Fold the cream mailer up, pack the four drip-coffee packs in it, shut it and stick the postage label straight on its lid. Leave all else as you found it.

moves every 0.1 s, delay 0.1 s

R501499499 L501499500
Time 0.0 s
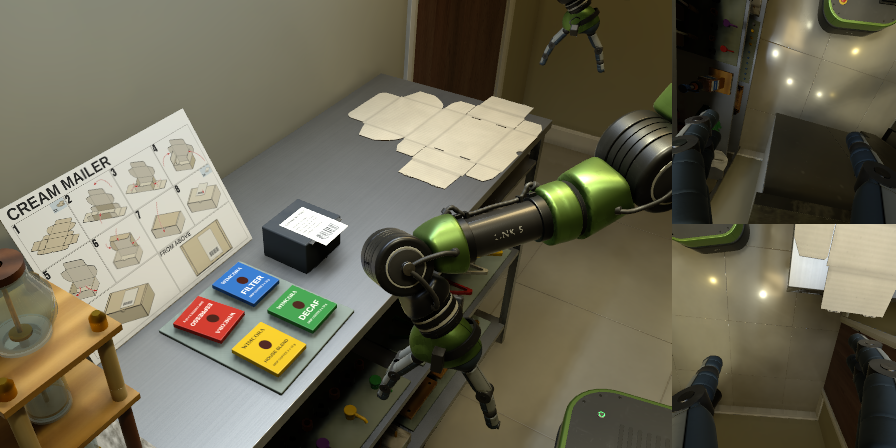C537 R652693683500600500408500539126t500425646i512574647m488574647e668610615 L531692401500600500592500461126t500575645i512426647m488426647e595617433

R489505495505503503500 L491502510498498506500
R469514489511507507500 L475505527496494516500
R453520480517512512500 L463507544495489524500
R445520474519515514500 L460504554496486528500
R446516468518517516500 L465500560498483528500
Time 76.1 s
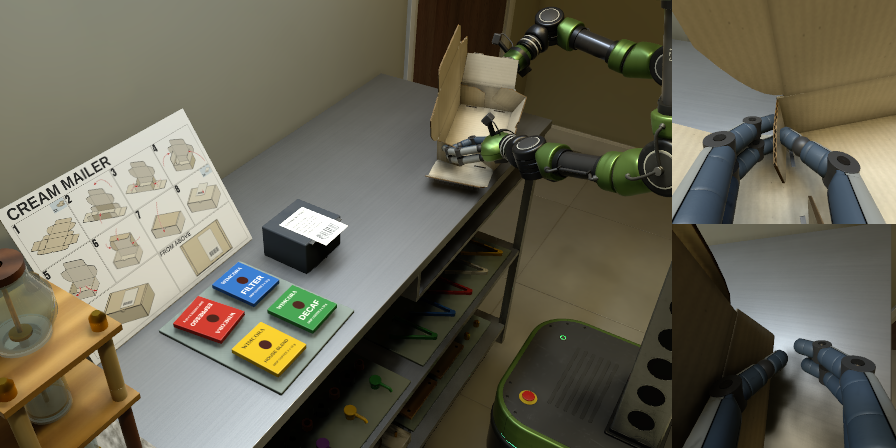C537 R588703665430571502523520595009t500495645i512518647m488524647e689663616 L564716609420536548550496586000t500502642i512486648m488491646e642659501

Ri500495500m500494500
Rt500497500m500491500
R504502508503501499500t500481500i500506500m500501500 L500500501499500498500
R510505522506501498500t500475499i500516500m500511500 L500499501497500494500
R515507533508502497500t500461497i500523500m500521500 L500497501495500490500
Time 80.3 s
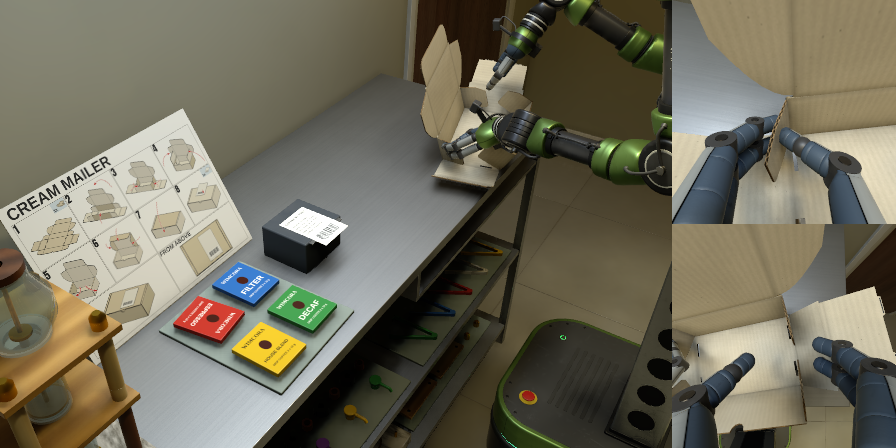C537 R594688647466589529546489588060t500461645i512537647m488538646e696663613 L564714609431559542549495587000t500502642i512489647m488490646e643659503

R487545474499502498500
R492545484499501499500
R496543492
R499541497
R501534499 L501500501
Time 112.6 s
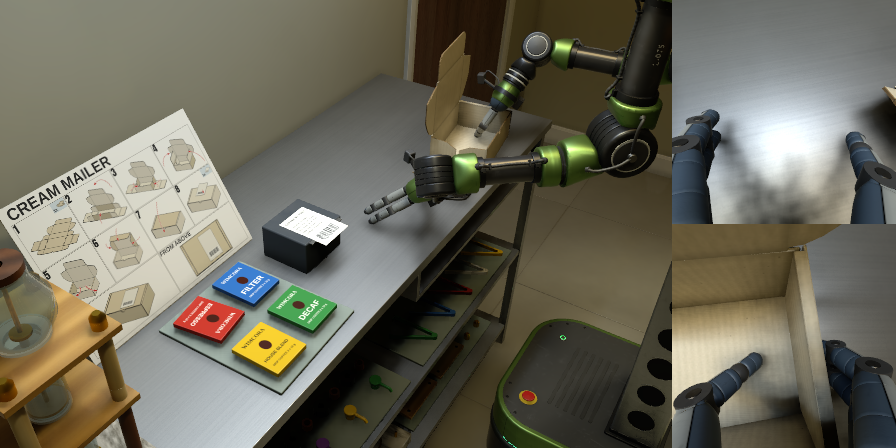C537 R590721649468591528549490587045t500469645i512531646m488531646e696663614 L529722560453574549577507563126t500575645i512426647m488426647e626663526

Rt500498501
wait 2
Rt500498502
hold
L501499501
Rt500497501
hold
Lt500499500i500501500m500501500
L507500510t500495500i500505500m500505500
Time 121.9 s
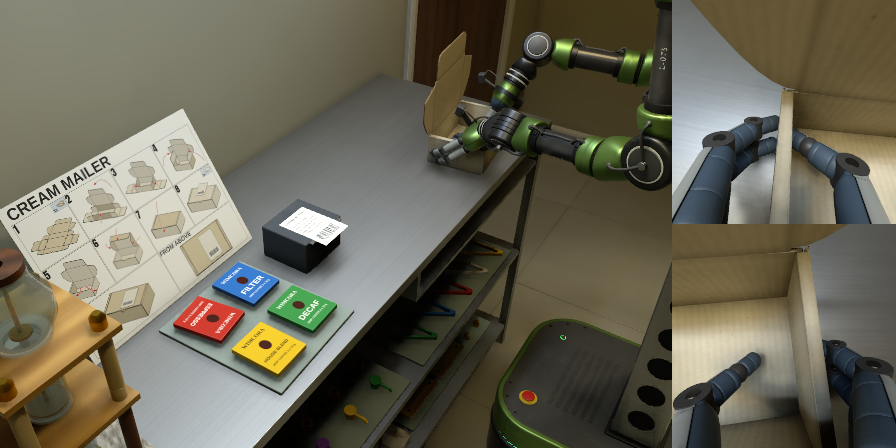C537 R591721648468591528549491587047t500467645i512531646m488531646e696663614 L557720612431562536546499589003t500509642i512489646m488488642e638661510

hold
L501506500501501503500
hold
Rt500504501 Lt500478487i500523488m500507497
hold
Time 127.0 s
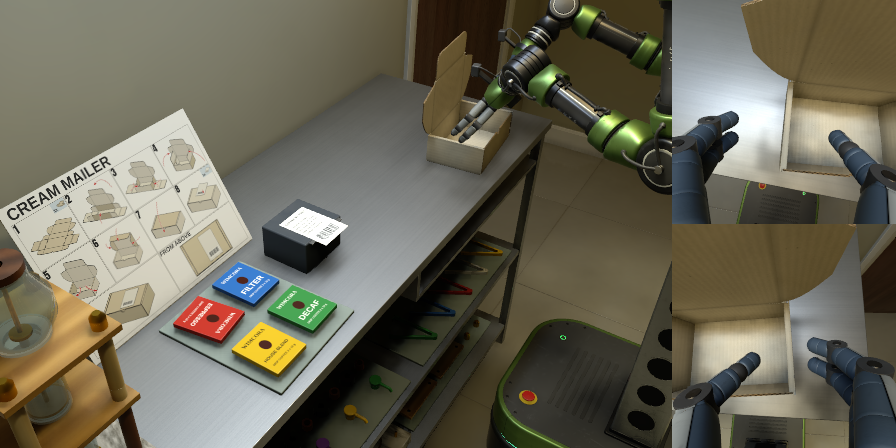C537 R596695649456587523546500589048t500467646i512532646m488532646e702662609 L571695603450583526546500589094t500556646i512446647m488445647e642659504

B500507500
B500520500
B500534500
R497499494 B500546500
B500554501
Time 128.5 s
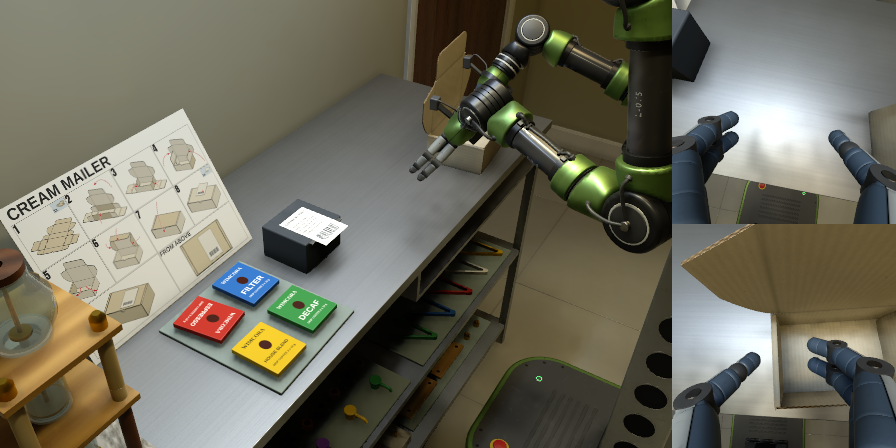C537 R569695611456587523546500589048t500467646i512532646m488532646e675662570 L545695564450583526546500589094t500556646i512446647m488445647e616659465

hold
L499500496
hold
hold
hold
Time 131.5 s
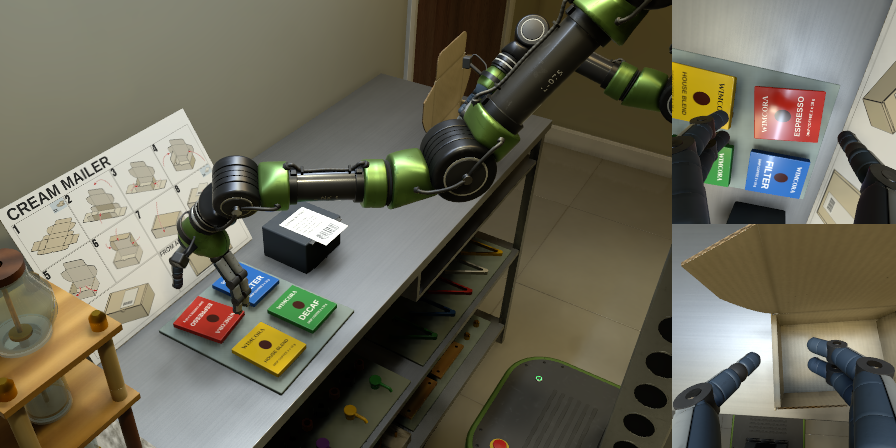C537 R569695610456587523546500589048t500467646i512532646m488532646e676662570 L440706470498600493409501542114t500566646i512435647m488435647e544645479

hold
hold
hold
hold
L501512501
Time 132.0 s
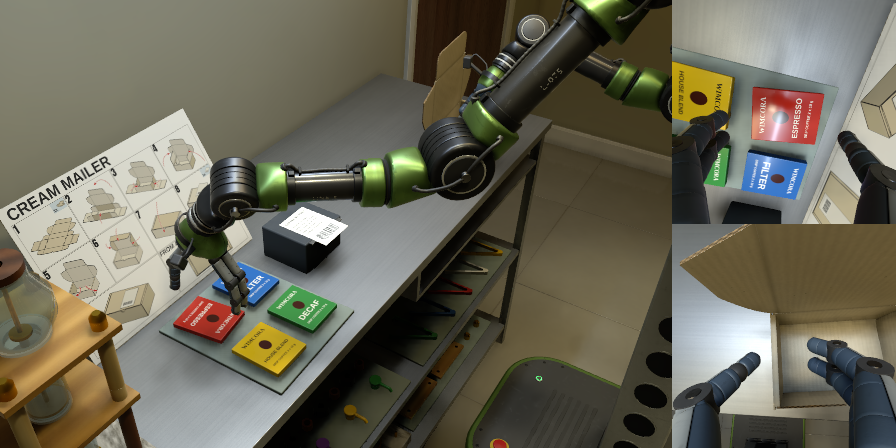C537 R569695610456587523546500589048t500467646i512532646m488532646e676662570 L440706471498600493409501541114t500566646i512435647m488435647e543644479

L502524502
L502529503
L502526503
L502521502
L502517501
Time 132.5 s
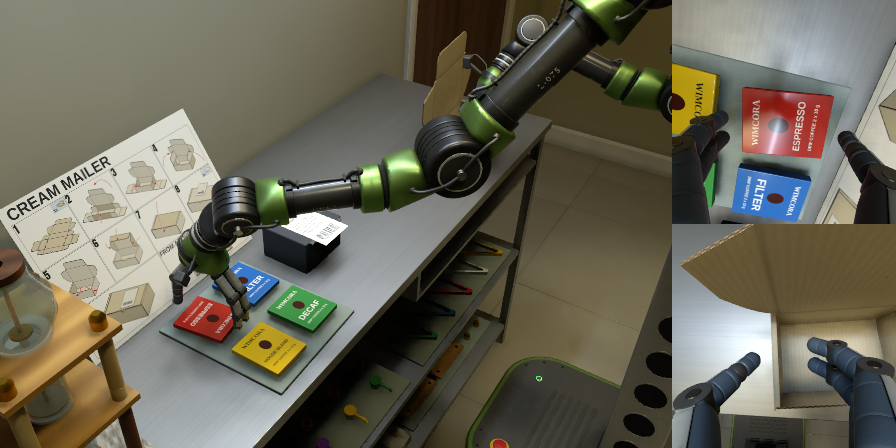C537 R569695610456587523546500589048t500467646i512532646m488532646e676662570 L440716471498600493409501541114t500566646i512435647m488435647e541643479

L501509500
hold
hold
L502499500
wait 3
L501498500
hold
hold
L502498501t500492500i500507500m500508500
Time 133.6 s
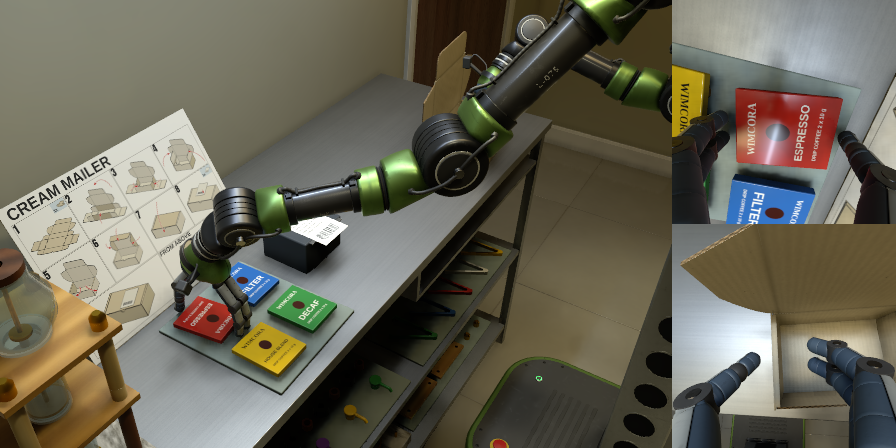C537 R569695610456587523546500589048t500467646i512532646m488532646e676662570 L440720471498600493409501541114t500566646i512435647m488435647e540642479

Lt500488500i500511500m500511500
Lt500489500i500511500m500511500
L501498500t500498500i500501500m500501500
Lt500496501i500502501m500502501
hold
L504492499500501500500t500494500i500505500m500505500
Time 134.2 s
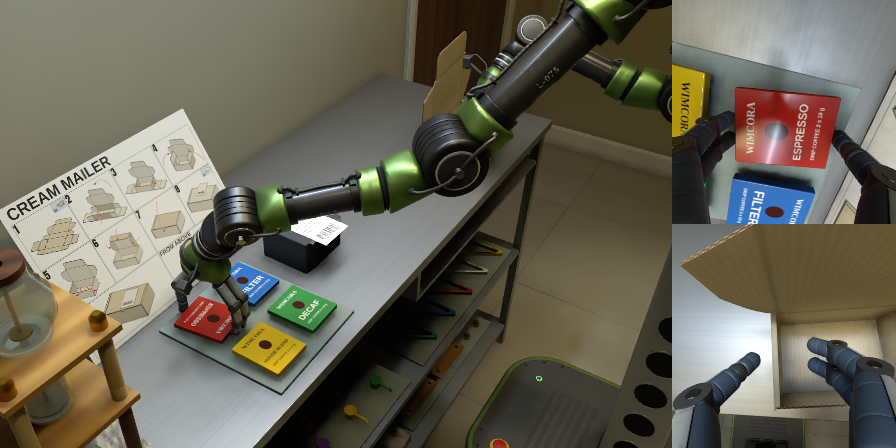C537 R569695610456587523546500589048t500467646i512532646m488532646e676662570 L440719471498600493409501541098t500558646i512443647m488443647e540642479

L508480496
L516476491500503500500t500496500
L526482484500504500500
L534491479500506500500t500495501
L537496477500506500500
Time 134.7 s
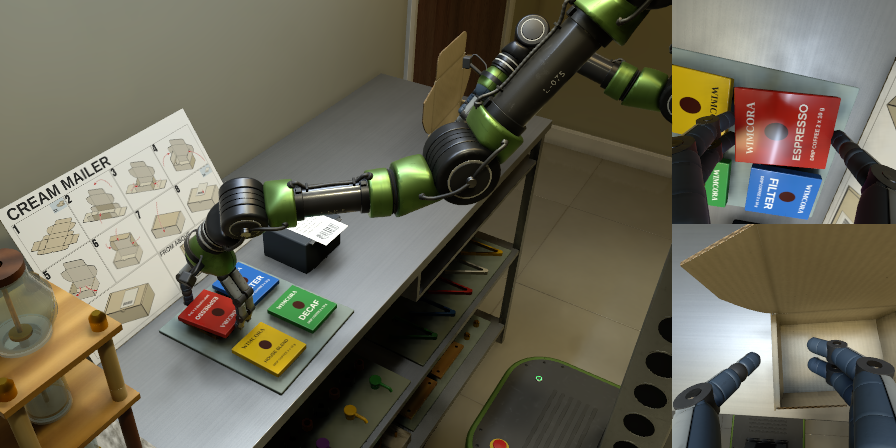C537 R569695610456587523546500589048t500467646i512532646m488532646e676662570 L444713469497600493410501544096t500557645i512444647m488444647e546646478

L538498477500506500500
L538499476500506500500
L537500477500506500500
L536501478500506500500
L529504482500505500500
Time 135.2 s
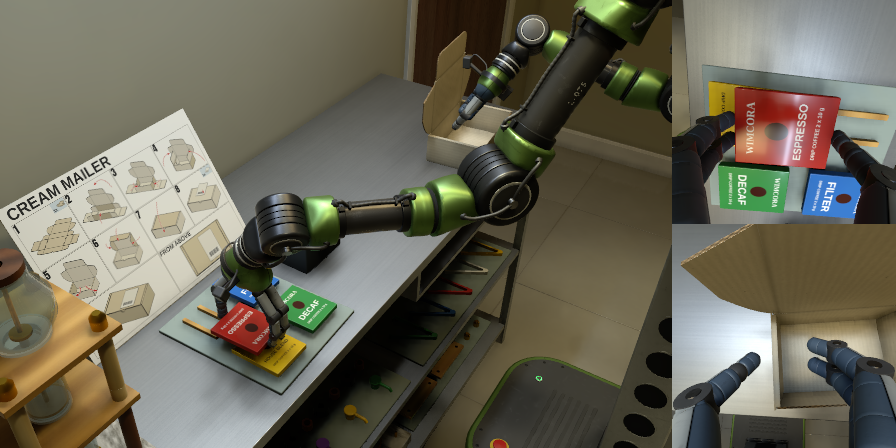C537 R569695610456587523546500589048t500467646i512532646m488532646e676662570 L459713459496600493414500551096t500557646i512444647m488444647e561654476

L518510489
L508511495
hold
L501502500500500499500
hold
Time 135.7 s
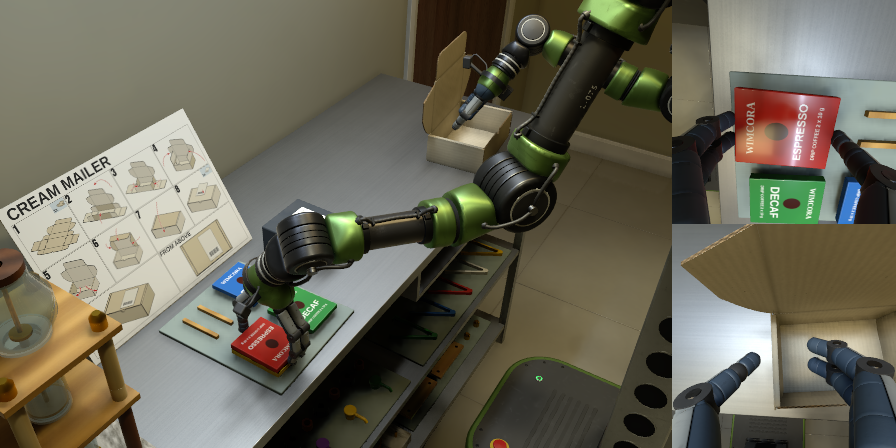C537 R569695610456587523546500589048t500467646i512532646m488532646e676662570 L468716453496600494417500556096t500557646i512444647m488444647e566656475

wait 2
Lt500498500i500502500m500502500
Lt500501500i500500501m500500501
Lt500502500i500498500m500498500
Lt500503500i500497500m500497500
Lt500504500i500496500m500496500
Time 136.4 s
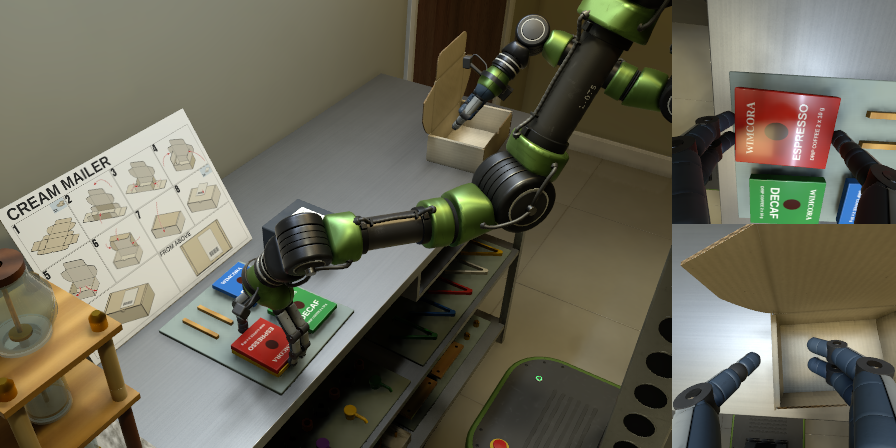C537 R569695610456587523546500589048t500467646i512532646m488532646e676662570 L468717453497600494417501556098t500558646i512443647m488442647e566656475

Lt500507500i500493500m500493500
hold
hold
hold
hold
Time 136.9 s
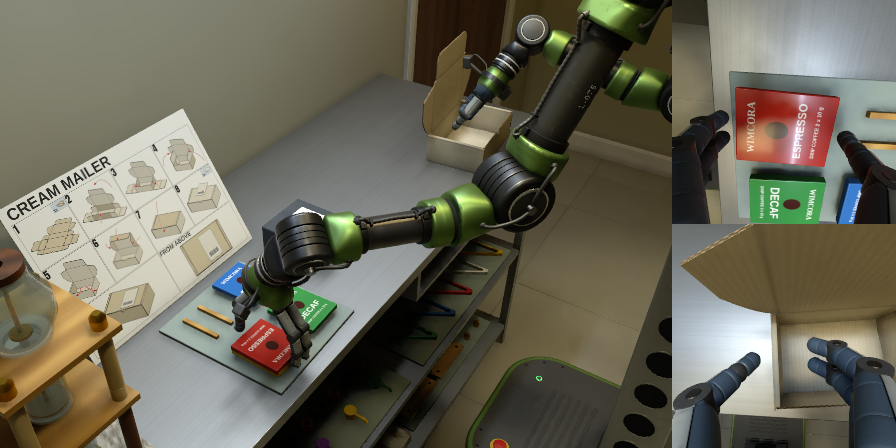C537 R569695610456587523546500589048t500467646i512532646m488532646e676662570 L468717453497600494417501556113t500566646i512435647m488435647e566656475

L502501500
L502503500
L502506500
L501506500
L501505500
hold
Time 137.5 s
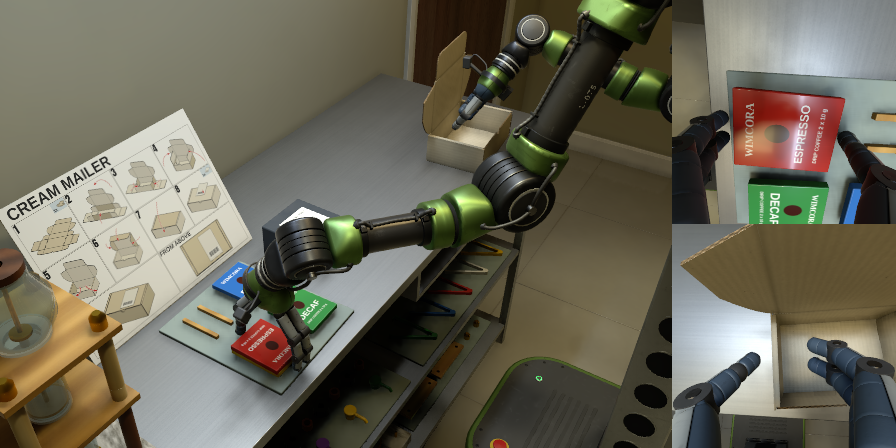C537 R569695610456587523546500589048t500467646i512532646m488532646e676662570 L468719453497600494417501556113t500566646i512435647m488435647e566656475

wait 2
Lt500496500i500503500m500504500
Lt500488500i500511500m500511500
Lt500488500m500511500
Lt500499500i500499500m500500499
Lt500497500i500501500m500502500
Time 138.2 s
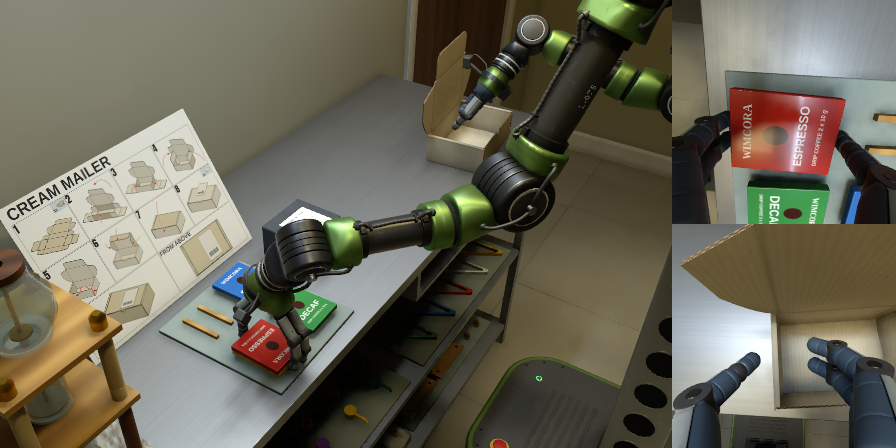C537 R569695610456587523546500589048t500467646i512532646m488532646e676662570 L468719453497600494417501556097t500557646i512443647m488443647e566656475

Lt500496501i500503501m500503501
L501497501t500493501i500506500m500505501
L504486506m500505500
L507476512m500505500
L513477523500499501500
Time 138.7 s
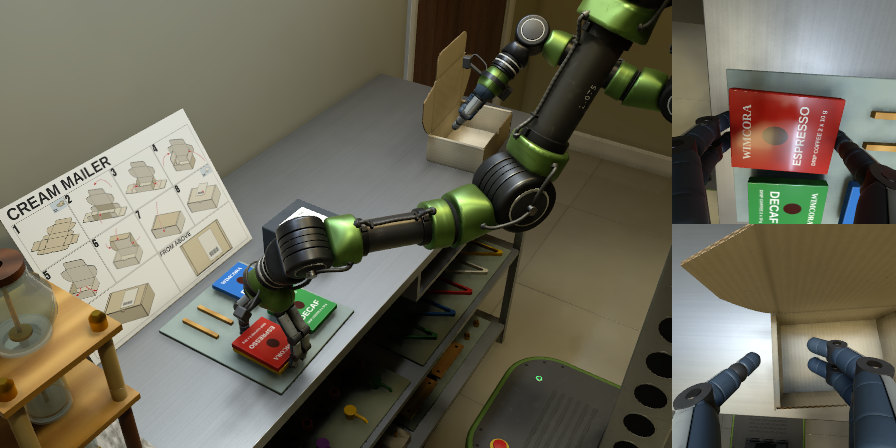C537 R569695610456587523546500589048t500467646i512532646m488532646e676662570 L468717454497600494417501556096t500556646i512443647m488443647e566656475

L518486533
L522495540500499500500
L523498541500499500500
L522500540500498500500
L520501537
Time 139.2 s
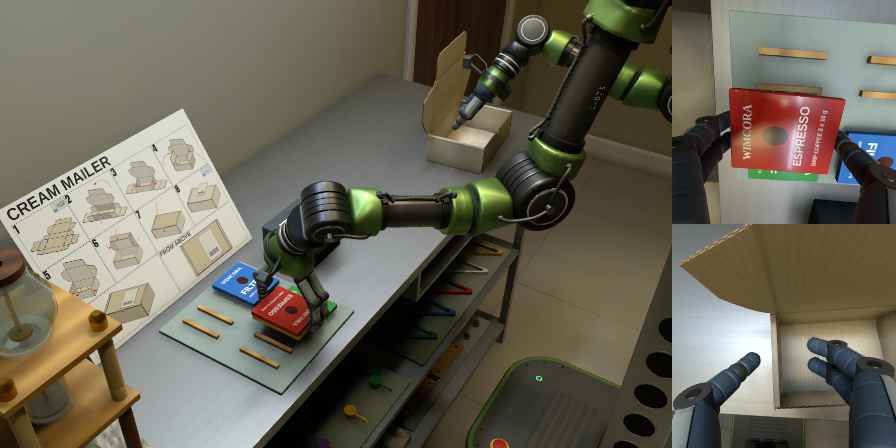C537 R569695610456587523546500589048t500467646i512532646m488532646e676662570 L476713469496600493416501554096t500556646i512443647m488444646e576660481

L515507526
L509512515
L504511505
hold
hold
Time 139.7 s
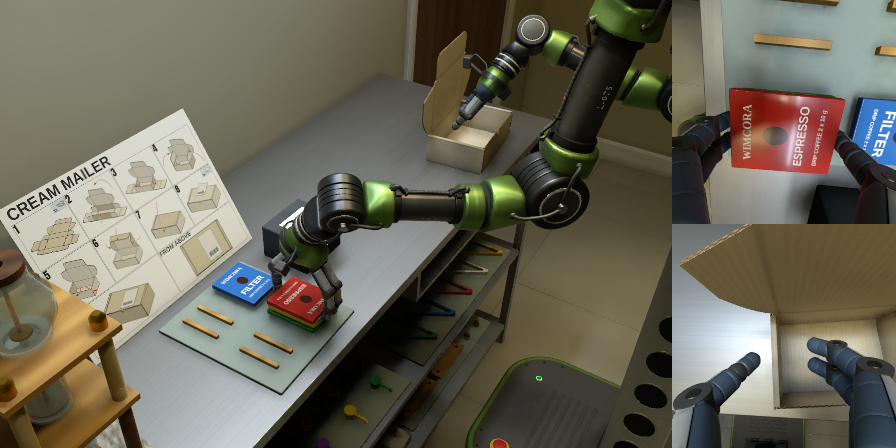C537 R569695610456587523546500589048t500467646i512532646m488532646e676662570 L481716478497600494415501553096t500556646i512443647m488444646e583662485

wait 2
Lt500497500i500502500m500502500
Lt500501500i500500501m500500501
Lt500502500i500498500m500498500
Lt500503500i500497500m500497500
Lt500504500i500496500m500496500
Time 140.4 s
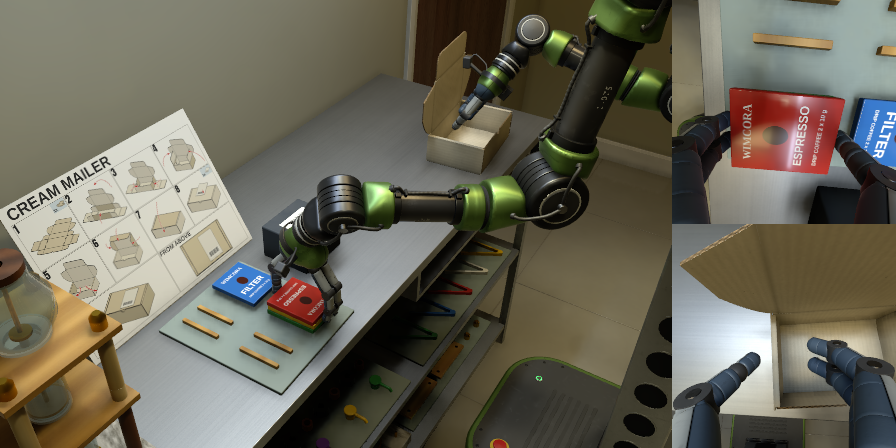C537 R569695610456587523546500589048t500467646i512532646m488532646e676662570 L481717478497600494415500553099t500558646i512442647m488442647e583662485

Lt500507500i500494500m500493500
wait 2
Lt500502500
hold
L501501500
L501503500
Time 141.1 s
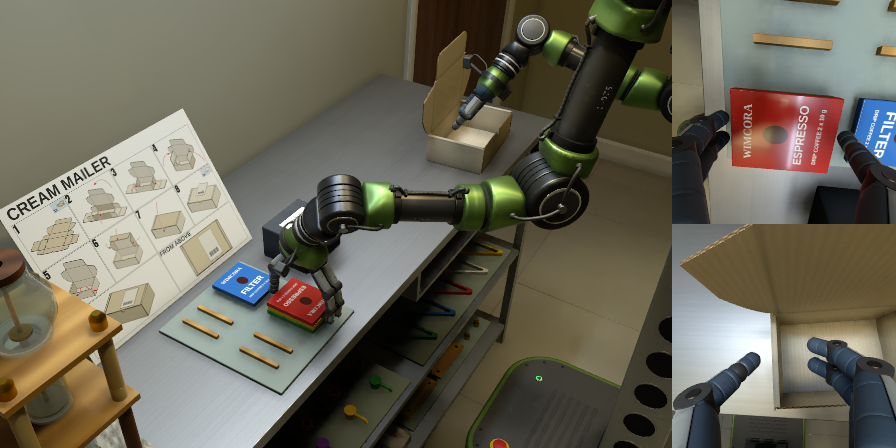C537 R569695610456587523546500589048t500467646i512532646m488532646e676662570 L481716478497600494415500553114t500566646i512436647m488435647e583662485

L501506500
L501507500
L501506500i500499500
hold
hold
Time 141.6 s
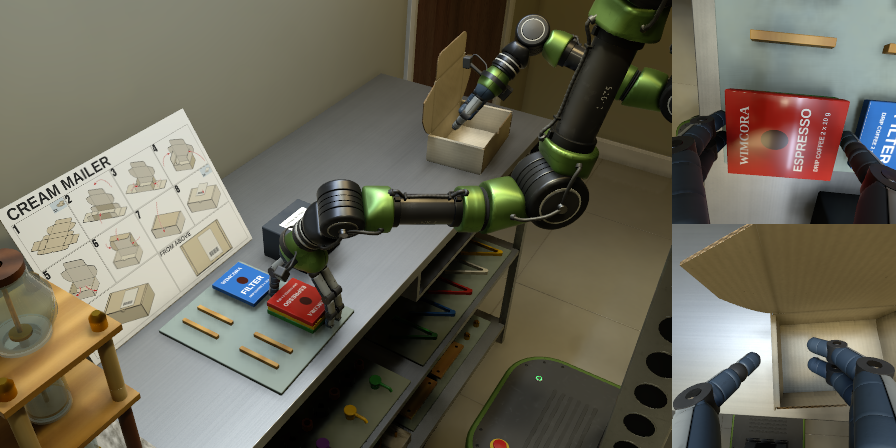C537 R569695610456587523546500589048t500467646i512532646m488532646e676662570 L481719478497600494415501553114t500566646i512436647m488435647e583662485

hold
Lt500496500i500503500m500504500
Lt500489500i500511500m500512500
Lt500489500i500511500
Lt500496500i500501500m500500499
Lt500498500i500499500m500501500
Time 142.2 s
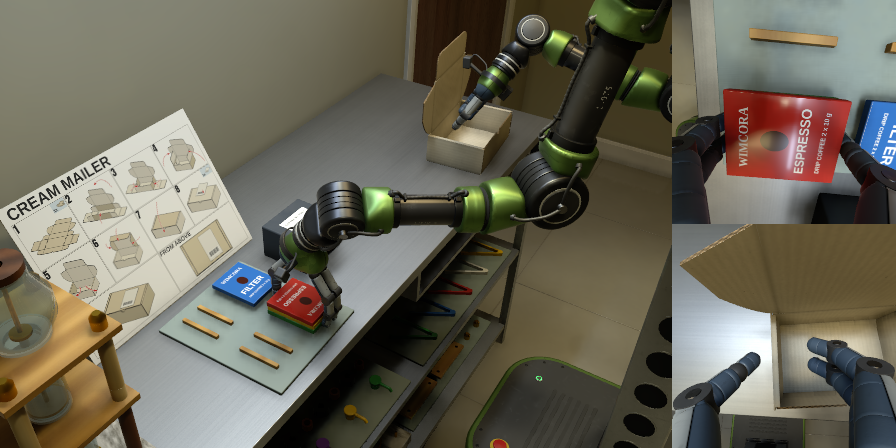C537 R569695610456587523546500589048t500467646i512532646m488532646e676662570 L481719478497600494415501553097t500558646i512443647m488444647e583662485

Lt500497501i500501501m500503501
L501497501t500494500i500505500m500506501
L498486502
L492476505t500495500
L482477511
L472487518500499500500
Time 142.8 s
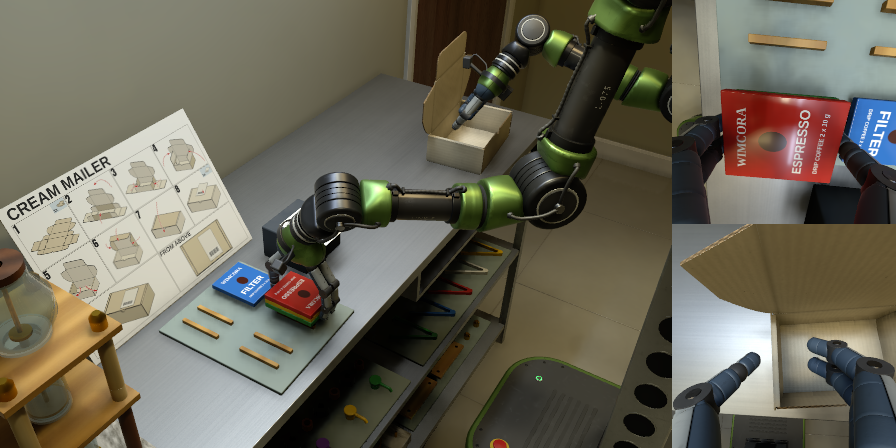C537 R569695610456587523546500589048t500467646i512532646m488532646e676662570 L479715479496600494415500553096t500556645i512443647m488443647e582662485

L467495522
L464498522
L464498522
L465498522
L467499522
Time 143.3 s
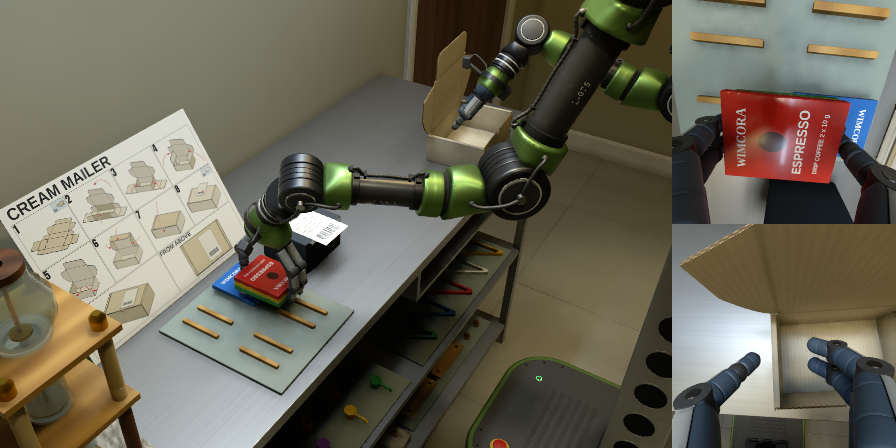C537 R569695610456587523546500589048t500467646i512532646m488532646e676662570 L463713488497600493415501553096t500556645i512443647m488443647e568658486

L471502520
L480507514
L490511507
L498509502
hold
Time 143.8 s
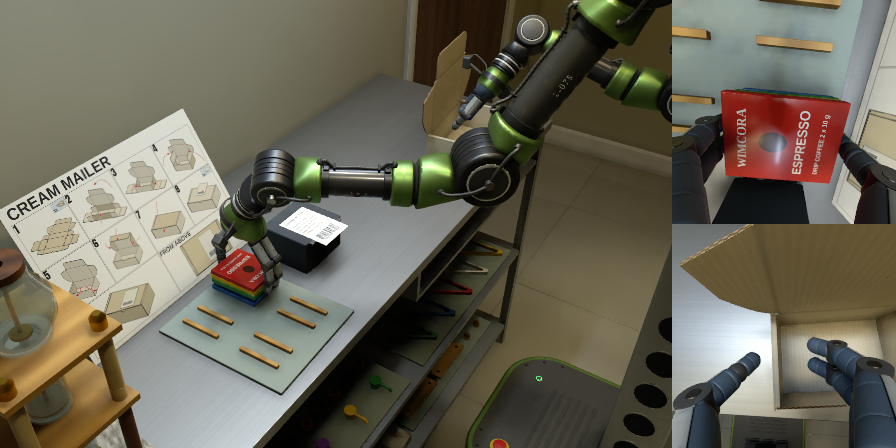C537 R569695610456587523546500589048t500467646i512532646m488532646e676662570 L453716495497600493415501553096t500556645i512443647m488443647e557653488

hold
hold
hold
L501499500t500496500m500504500
Lt500499500i500501500m500501500
Lt500501500i500499500m500499500
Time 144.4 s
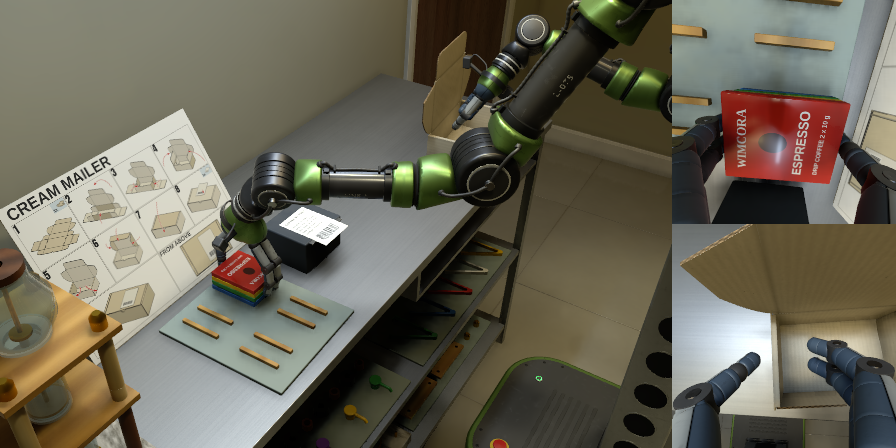C537 R569695610456587523546500589048t500467646i512532646m488532646e676662570 L453717495497600494415501553096t500557645i512443647m488443647e556653488

Lt500502500i500497500m500497500
Lt500503500i500496500m500496500
Lt500504500i500495500m500495500
Lt500508500i500495500m500494500
Li500496500
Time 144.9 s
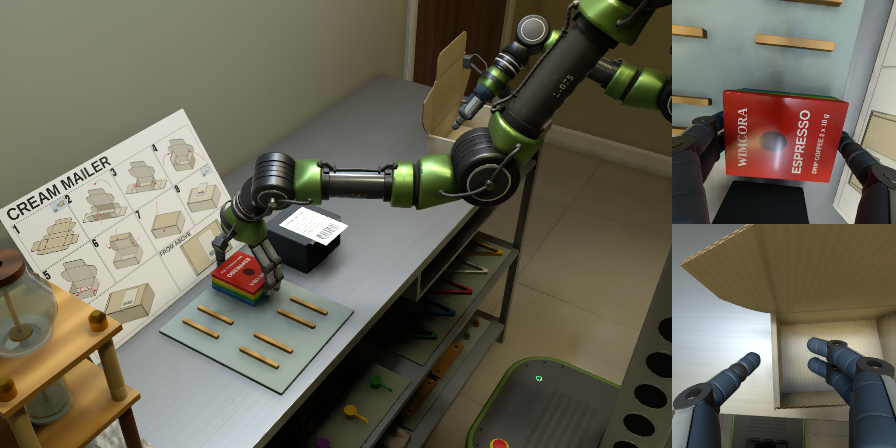C537 R569695610456587523546500589048t500467646i512532646m488532646e676662570 L453717495497600494415501553105t500561645i512438647m488439647e556653488

hold
Lt500501500
L501499500
L501502500
L501504500
L501506500
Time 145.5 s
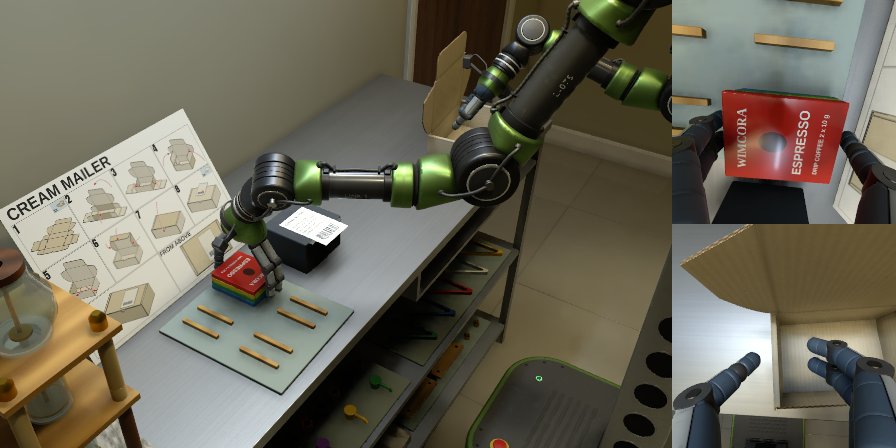C537 R569695610456587523546500589048t500467646i512532646m488532646e676662570 L453717495497600494415501553114t500566645i512435647m488435647e556653488

L501506500
hold
L501502500
hold
hold
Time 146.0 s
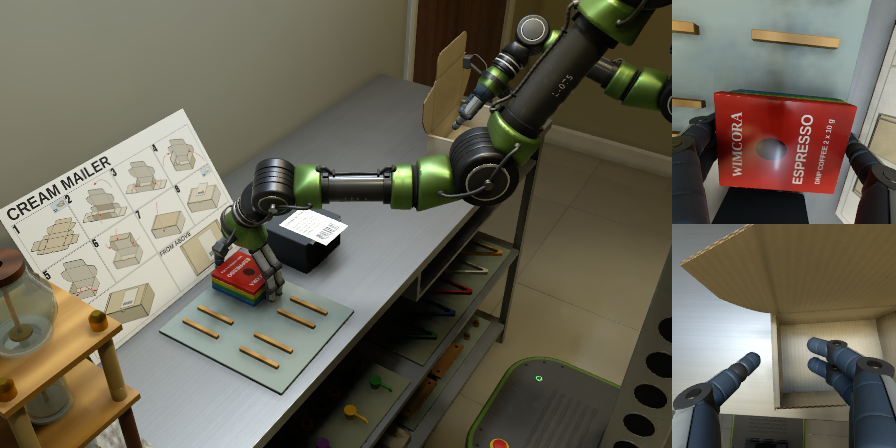C537 R569695610456587523546500589048t500467646i512532646m488532646e676662570 L453719495497600494415501553114t500566645i512435647m488435647e556653488

hold
Lt500495500i500504500m500504500
Lt500487500i500512500m500512500
L502490500
L502480500t500497500i500501500m500501500
L501472500t500496501i500502501m500502501
L504468500
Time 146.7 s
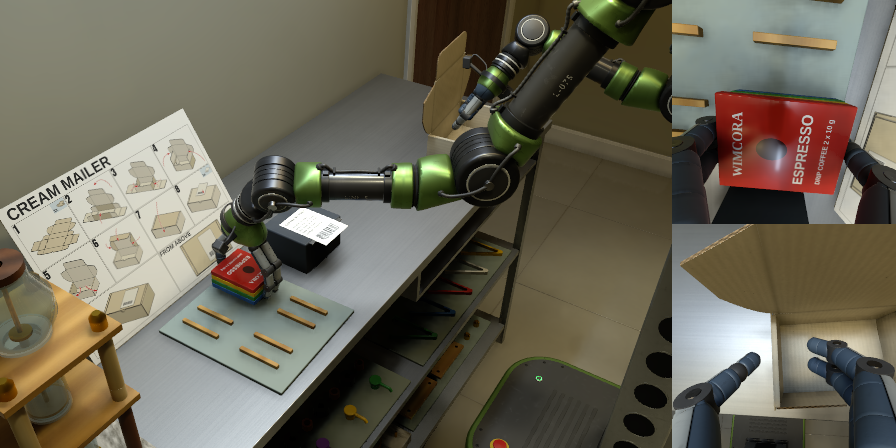C537 R569695610456587523546500589048t500467646i512532646m488532646e676662570 L453717495497600494415501553097t500557645i512443647m488443647e556653488

L518461498497505501500t500494501i500505501m500506501
L533455500494512502500i500505500
L542455515493519503500m500505500
L542459535494523503500
L540467552495524503500
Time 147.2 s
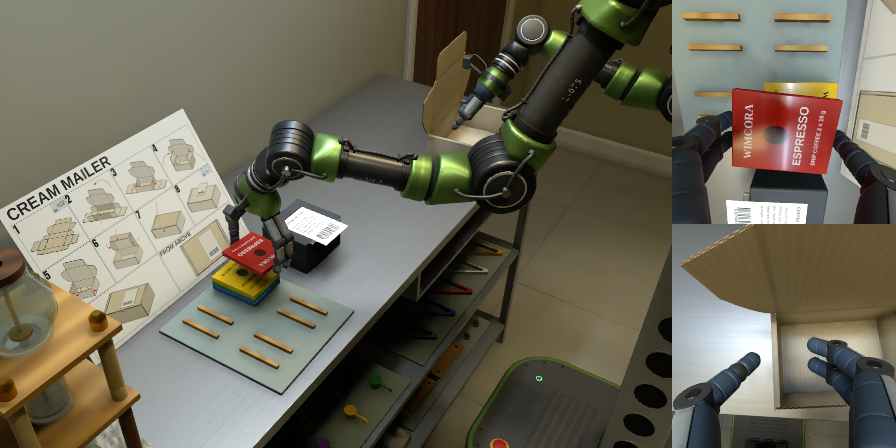C537 R569695610456587523546500589048t500467646i512532646m488532646e676662570 L462700495493599489422501562096t500556646i512444647m488443647e565657488

L537474560497525503500
L536480563498525502500
L536483563499525502500
L539487563500524501500
L541489562501524501500
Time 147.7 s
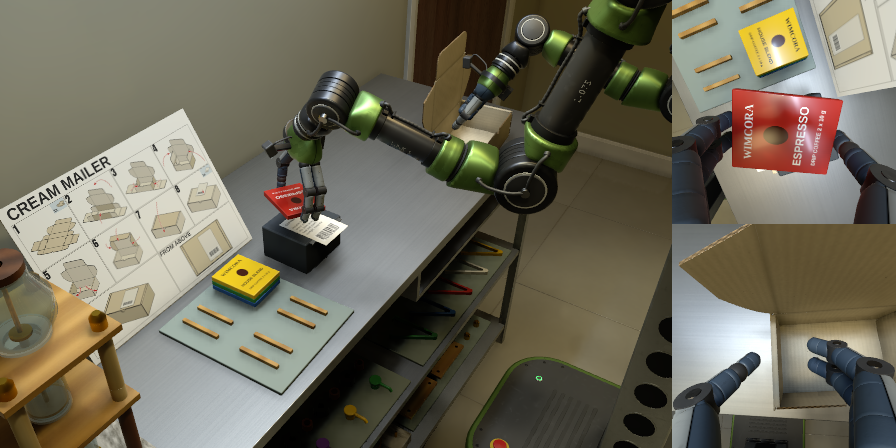C537 R569695610456587523546500589048t500467646i512532646m488532646e676662570 L478689521484598488450502587096t500556646i512444647m488444647e576660493

L544492561501524500500
L546495560501524500500
L549498557501524500500
L551499554501524500500
L554501550501524499500
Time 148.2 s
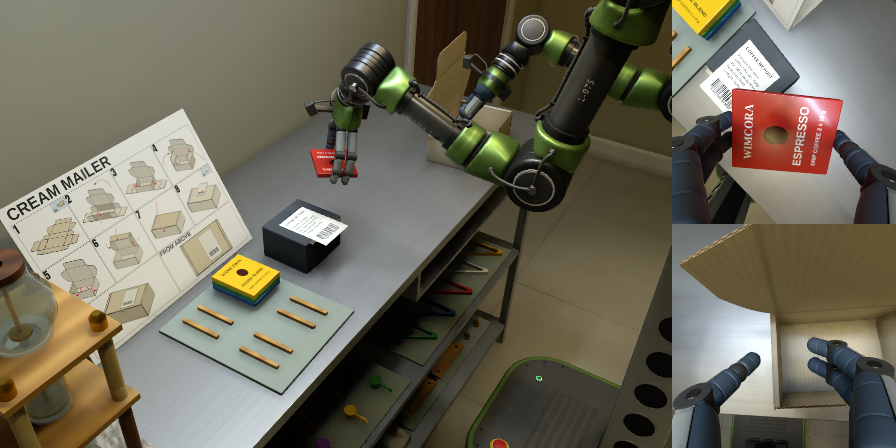C537 R569695610456587523546500589048t500467646i512532646m488532646e676662570 L497685548479598495484502599096t500556646i512444647m488444647e583661496

L557503547501524498500
L560506542501524498500
L563508538501524498500
L565511533501524497500
L567513528500523496500
